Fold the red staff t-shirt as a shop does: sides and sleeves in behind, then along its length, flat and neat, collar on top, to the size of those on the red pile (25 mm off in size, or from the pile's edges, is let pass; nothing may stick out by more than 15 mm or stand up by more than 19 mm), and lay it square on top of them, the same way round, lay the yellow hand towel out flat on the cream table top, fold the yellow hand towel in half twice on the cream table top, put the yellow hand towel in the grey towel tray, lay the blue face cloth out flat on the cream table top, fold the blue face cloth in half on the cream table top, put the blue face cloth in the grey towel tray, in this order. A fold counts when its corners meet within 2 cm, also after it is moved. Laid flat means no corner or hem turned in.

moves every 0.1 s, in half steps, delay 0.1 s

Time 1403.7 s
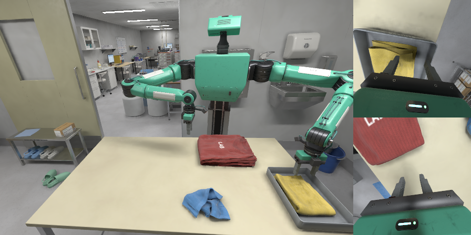C525 R514618457500600500472500404041e428554489 L654651401500600500600500492070e716548451

L476500485
L472500479
L472502478
L471504480499500498495
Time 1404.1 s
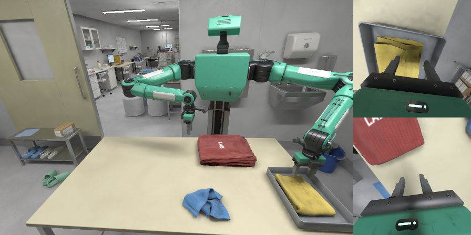C525 R514618457500600500472500404041e428554489 L649651397500600500600500492067e713549447

L471506482
L473510481e473508467
L481522487
L489528493
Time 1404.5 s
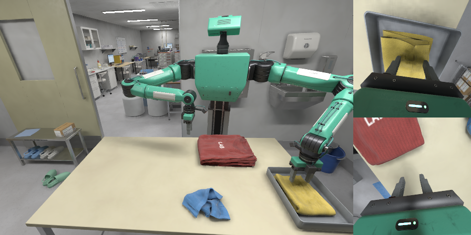C525 R514618457500600500472500404041e428554489 L643655392500600500600500492062e707552439

L496528499
L498520501
L499510503
hold
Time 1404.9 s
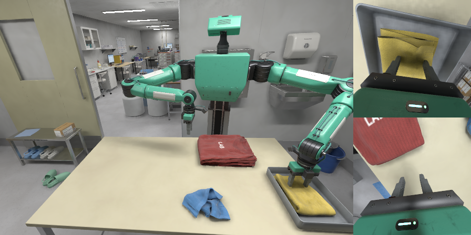C525 R514618457500600500472500404041e428554489 L642660391500600500600500492062e705554438

hold
L501500504500498500500
L502500506
L504500511500498500500
L504500513500498500500
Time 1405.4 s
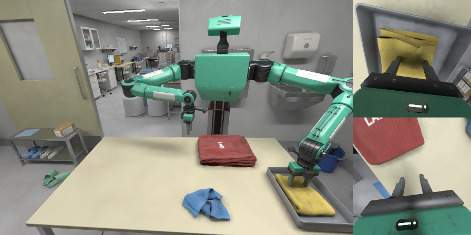C525 R514618457500600500472500404041e428554489 L642660392500600500600500493062e706554438

L505500515500496500500
L505502515
L505502515500498500500
L505500515500496500500
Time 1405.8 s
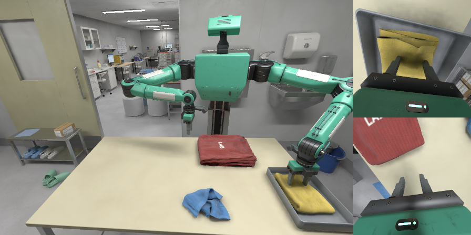C525 R514618457500600500472500404041e428554489 L643660394500600500600500495062e707554440

L505500515
L505502515
L503502516
L503500516500498500500
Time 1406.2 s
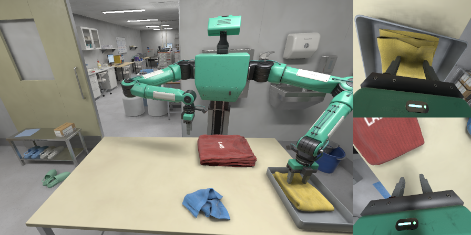C525 R514618457500600500472500404041e428554489 L644660396500600500600500497062e708554441

L502500514
L501500510
hold
hold
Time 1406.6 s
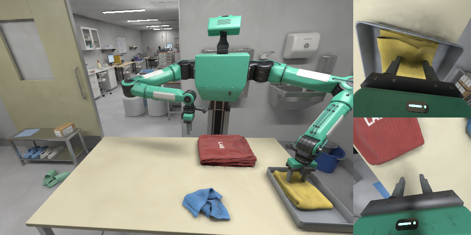C525 R514618457500600500472500404041e428554489 L645660399500600499600500498062e709553442

hold
L501488504
L501474504
L502464499
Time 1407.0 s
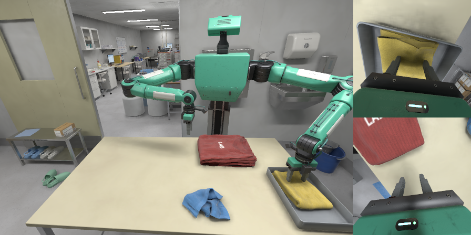C525 R514618457500600500472500404041e428554489 L645657399500600500600500498062e710552443

L506462492503500501500
L511470482
L514478472500500500500
L514486470
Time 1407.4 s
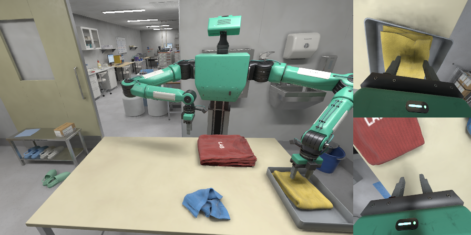C525 R514618457500600500472500404041e428554489 L647651395500600501600500498062e711550444

L514492477
L508496487
L501496497
hold
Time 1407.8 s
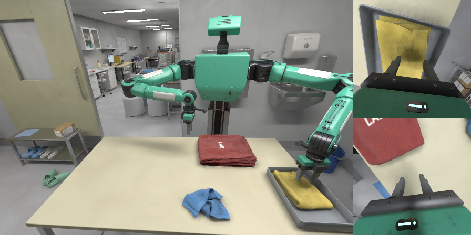C525 R514618457500600500472500404041e428554489 L649650391500600501600500498062e711550444

hold
L495480504
L489462504499502498496e502486499
L477452507499506498500e498484494
L466450511500508500496
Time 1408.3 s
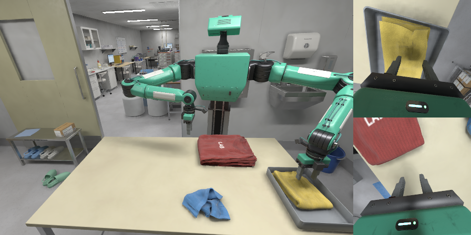C525 R514618457500600500472500404041e428554489 L648645391500600500600500497058e712548444

L454456515500512500500
L445466520500516500500
L440478523500516500500
L443484525500514500496
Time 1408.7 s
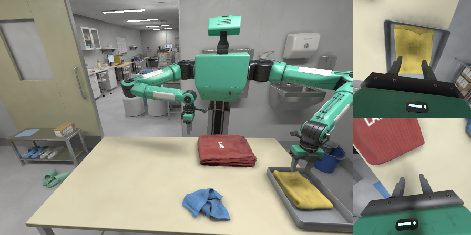C525 R514618457500600500472500404041e428554489 L639637394500600500599500488054e710547442

L448488523500512500500
L459490517500508500500
L476494512
L494498506
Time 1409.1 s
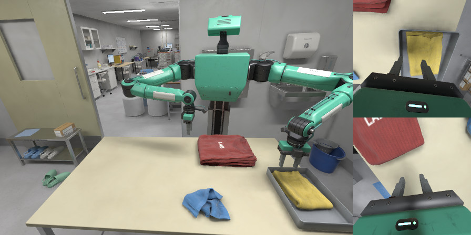C525 R514618457500600500472500404041e428554489 L628635398500600500598500479050e706548437

hold
hold
L518510505498498501492
L540522506498494501483
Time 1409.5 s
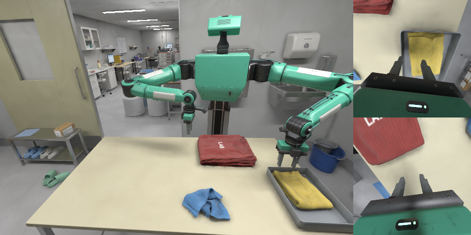C525 R514618457500600500472500404041e428554489 L627635399500600500598500479049e706549437

L555528508500492500500
L559532508500490500490e524492528
L561534508500490500500
L561532508500490500493
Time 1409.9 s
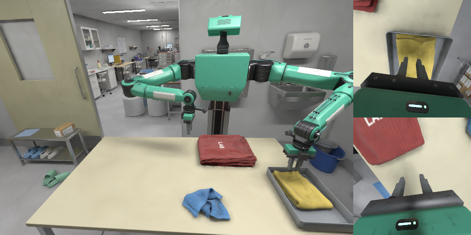C525 R514618457500600500472500404041e428554489 L640642400500600500599500486023e711548443

L556530510500492500500
L547524508498492501500
L525512505
hold
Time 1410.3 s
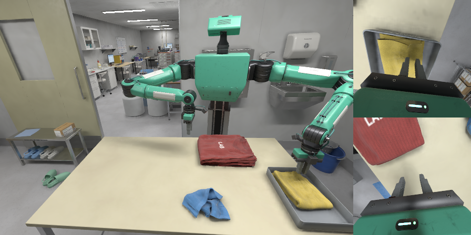C525 R514618457500600500472500404041e428554489 L651649401500600499600500492016e715547450

hold
hold
hold
hold
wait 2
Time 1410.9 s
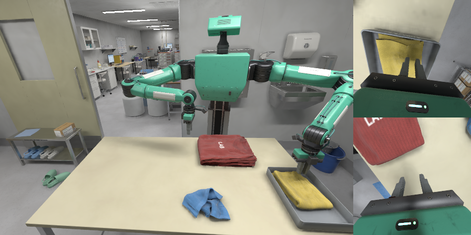C525 R514618457500600500472500404041e428554489 L651649401500600499600500492016e716547450

L501498508
L504498518
L508502525
L509506527502500499497
L508512525
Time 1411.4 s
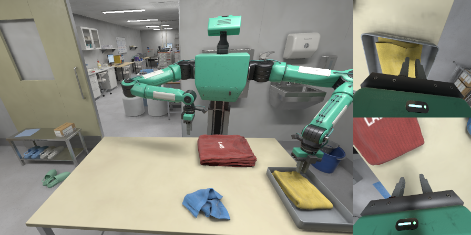C525 R514618457500600500472500404041e428554489 L652649404500600499600500492016e717547452

L505516523
L504522518
L502524512
L501526508
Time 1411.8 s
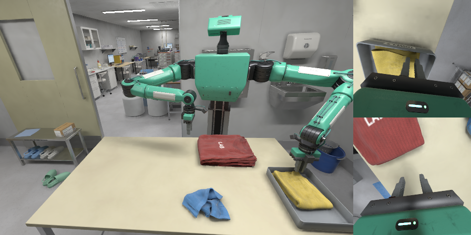C525 R514618457500600500472500404041e428554489 L653653408500600500600500492013e718547453

L498526507
L499522504
L499516503
L499508503
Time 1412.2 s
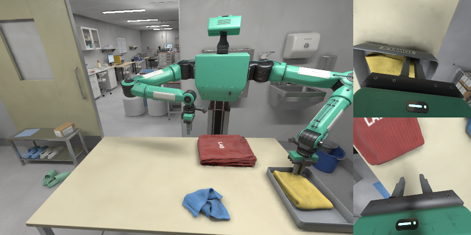C525 R514618457500600500472500404041e428554489 L654659410500600500600500492013e716549452

hold
hold
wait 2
L499502503
L499504503
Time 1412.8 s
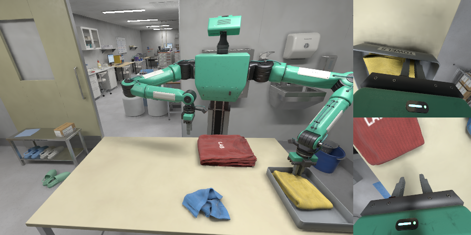C525 R514618457500600500472500404041e428554489 L654660410500600500600500492013e716550451

hold
hold
L501502502
L501504502
L499504503
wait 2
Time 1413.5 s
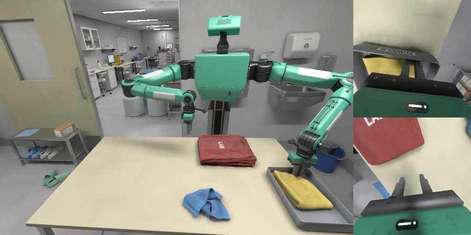C525 R514618457500600500472500404041e428554489 L654661410500600500600500492013e716550451

hold
L500490500
L499474498499498498503
L498464494499498498503
L496458489500500500503
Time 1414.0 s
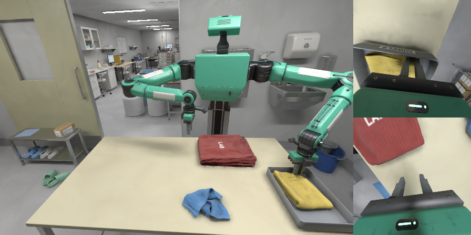C525 R514618457500600500472500404041e428554489 L653656409500600500600500493016e717549452

L493464479500500500500
L488470470
L488480470
L490486474
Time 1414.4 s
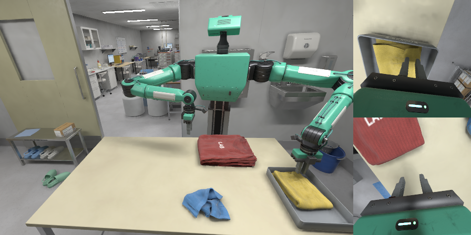C525 R514618457500600500472500404041e428554489 L652650403500600500600500493018e716548452

L493492485
L497496497500500500503
hold
hold
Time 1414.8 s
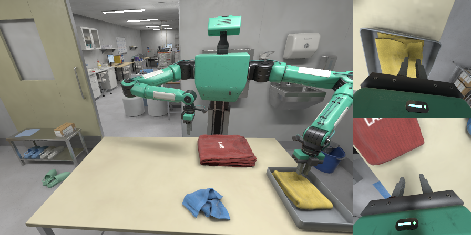C525 R514618457500600500472500404041e428554489 L651649401500600500600500493021e715548450

hold
hold
L487490492500500500504
L475484481498500501510
L469480476
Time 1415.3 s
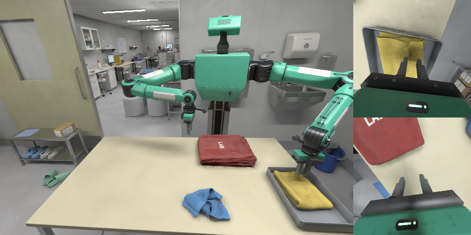C525 R514618457500600500472500404041e428554489 L649648399500600500600500493031e715549449

L469478474500500500504
L469480474
L474482479
L484488488
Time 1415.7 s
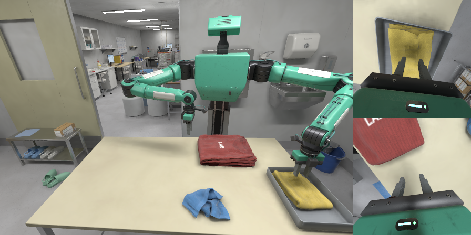C525 R514618457500600500472500404041e428554489 L643645393500600500600500493035e711550444

hold
hold
hold
hold
L500500515500500500497
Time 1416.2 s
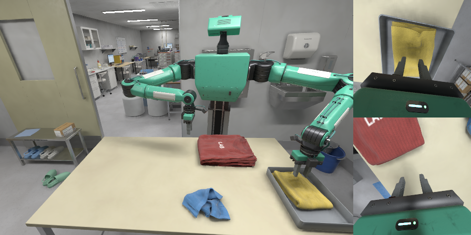C525 R514618457500600500472500404041e428554489 L642644392500600500600500493035e710550442

L502502527499500498492
L504504539499498498500e507494508
L504508545499496498494
L504514545499496498500
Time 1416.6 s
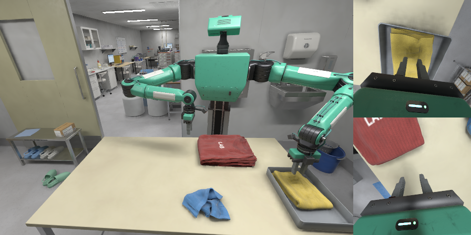C525 R514618457500600500472500404041e428554489 L642645399501600500600499494021e712549445

L503522543499496498493
L503528537499496496500
L502532533501496496500
L501538523
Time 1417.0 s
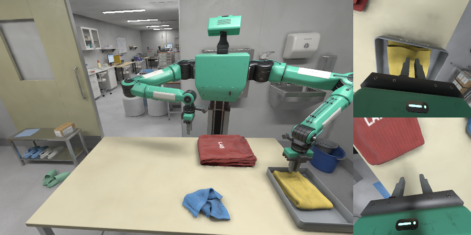C525 R514618457500600500472500404041e428554489 L643650406503600499600497497014e713550446

L500542515
L501536508
L500528506
L499514503
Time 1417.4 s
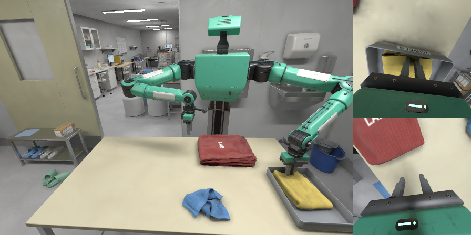C525 R514618457500600500472500404041e428554489 L643660409504600500600496498014e711554444

hold
hold
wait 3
L499500503500500500505
L503500501
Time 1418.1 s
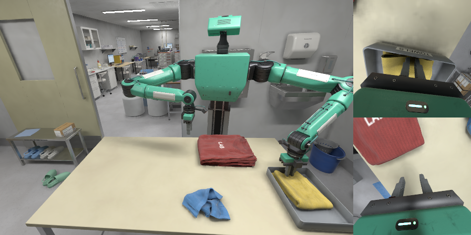C525 R514618457500600500472500404041e428554489 L643660409504600500600496498014e711554444

L505500503501500502506
L505500503
L507500502499500503506
L507500502
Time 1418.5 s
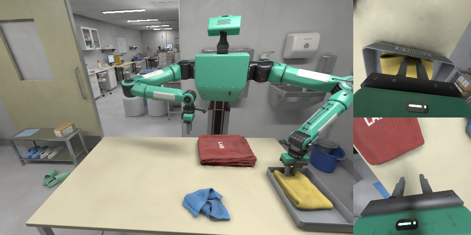C525 R514618457500600500472500404041e428554489 L644660409503600500600497498029e712554445

L507500502500500500505
L507500502
L507500502500500500506
L509500501
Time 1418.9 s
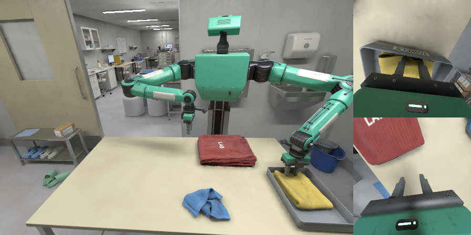C525 R514618457500600500472500404041e428554489 L645660409502600500600498497040e712553446

L507500502500500500506
L507502502
L507502502500500500505
L509500501
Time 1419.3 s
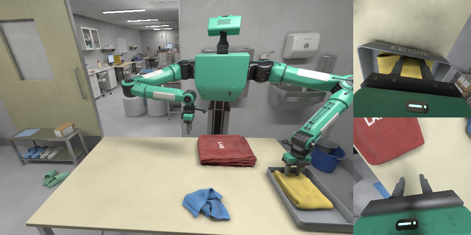C525 R514618457500600500472500404041e428554489 L647660409502600500600498497050e713553447

L507500502500500500506
L507500502
L507500502
L507502502501500502500
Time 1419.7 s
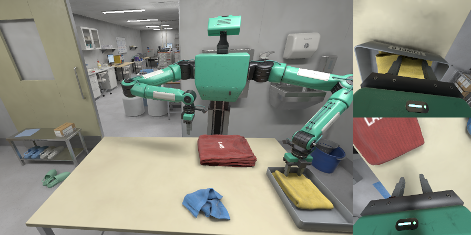C525 R514618457500600500472500404041e428554489 L648660409501600500600499497056e714552448

L503502501499500504500
L501502502499500504500
hold
hold
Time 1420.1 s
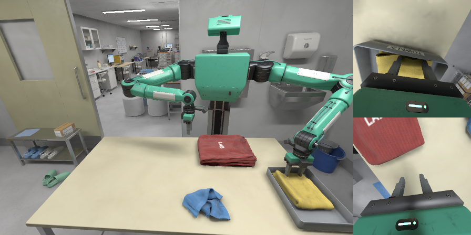C525 R514618457500600500472500404041e428554489 L648660409498600499600502497056e714552449

hold
hold
L501488502501500497500
L500474500
L501464496501502497500
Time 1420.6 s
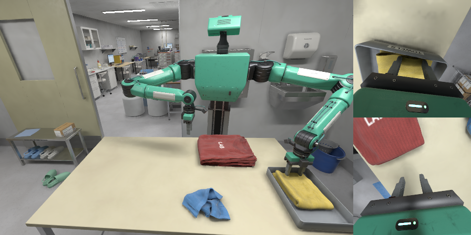C525 R514618457500600500472500404041e428554489 L648659409499600500600501497056e714552449

L503460491501504497500
L505464482500504500500
L508472472500504500500
L510480472500504500500
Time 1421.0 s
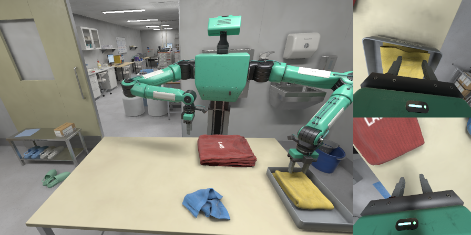C525 R514618457500600500472500404041e428554489 L650651405500600500600500495056e716549451

L509486474e495494491
L504490486e495494491
hold
L499498503
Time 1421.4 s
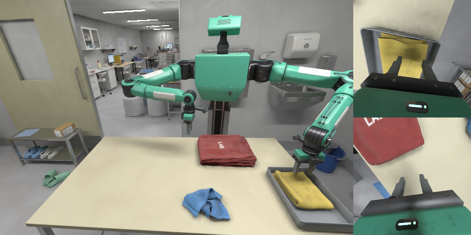C525 R514618457500600500472500404041e428554489 L651649401500600501600500493056e715548450

hold
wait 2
L489494485499502498497
L477490467
L471488461500500500497
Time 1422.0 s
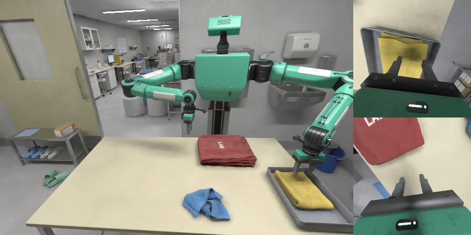C525 R514618457500600500472500404041e428554489 L650648398500600500600500492053e713549447

L472490465500500500500
L483492480
hold
hold
